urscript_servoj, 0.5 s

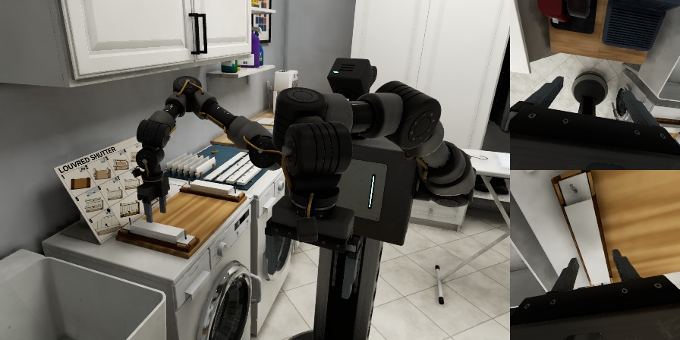R joints 24 118 -41 124 -64 13 17, 247 -594 110, 1 0 -100, -100 -7 -1, 62. L joints 132 -16 -146 46 -75 75 139, 604 61 336, 0 0 -100, 0 -100 0, 110. Torso joints 691. Base. Camera 1045 195 692, -83 -43 -37, -46 89 0
servoj([0.4230, 2.0614, -0.7137, 2.1605, -1.1212, 0.2342, 0.3018]) # right
rq_move(110) # right
servoj([2.3107, -0.2801, -2.5562, 0.8013, -1.3157, 1.3070, 2.4306]) # left
rq_move(0) # left
set_torso([0.691])
set_base([0.000, 0.000, 0.0000])

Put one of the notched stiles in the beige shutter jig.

servoj([0.4320, 2.0681, -0.7282, 2.1627, -1.1152, 0.2347, 0.2964]) # right
servoj([2.3104, -0.2882, -2.5644, 0.7959, -1.3098, 1.3168, 2.4351]) # left
set_base([0.043, -0.005, -0.2172])
